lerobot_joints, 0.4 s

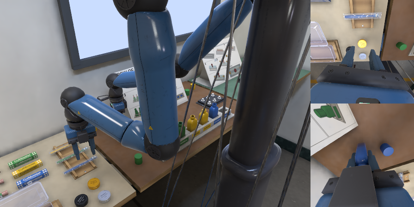R joints -29 32 45 0 -77 135, 539 37 57, 0 0 -100, -96 28 0, 34. L joints 20 -13 120 0 -107 147, 334 308 149, 0 0 -100, -22 -97 0, 45. Torso joints 831. Base. Camera -325 531 710, 66 -57 -49, -66 -75 -2
{"right_j1.pos": -28.8, "right_j2.pos": 32.0, "right_j3.pos": 45.2, "right_j4.pos": 0.1, "right_j5.pos": -77.5, "right_j6.pos": 135.2, "right_grip.pos": 36, "left_j1.pos": 20.1, "left_j2.pos": -12.9, "left_j3.pos": 120.1, "left_j4.pos": 0.0, "left_j5.pos": -106.9, "left_j6.pos": 147.0, "left_grip.pos": 48, "t1.pos": 831.2, "forward.pos": 0.0, "left.pos": 0.0, "turn_left.pos": 0.0}

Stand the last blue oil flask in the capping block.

{"right_j1.pos": -28.3, "right_j2.pos": 28.1, "right_j3.pos": 55.7, "right_j4.pos": 0.6, "right_j5.pos": -84.3, "right_j6.pos": 135.7, "right_grip.pos": 25, "left_j1.pos": 20.1, "left_j2.pos": -13.0, "left_j3.pos": 120.3, "left_j4.pos": 0.0, "left_j5.pos": -106.9, "left_j6.pos": 147.0, "left_grip.pos": 48, "t1.pos": 831.1, "forward.pos": -0.1, "left.pos": 0.0, "turn_left.pos": 0.0}
